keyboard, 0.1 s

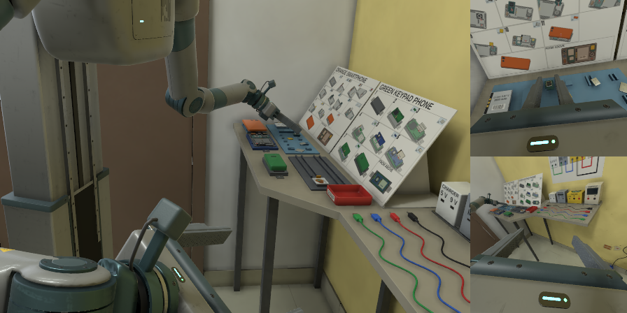R 36 305 440, 60 34 72, 63 36 -69, 128. L 264 432 1618, 82 56 9, 11 0 -99, 31. Base. Camera 470, 1 33 94, 100 -4 0

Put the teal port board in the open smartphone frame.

L> f1
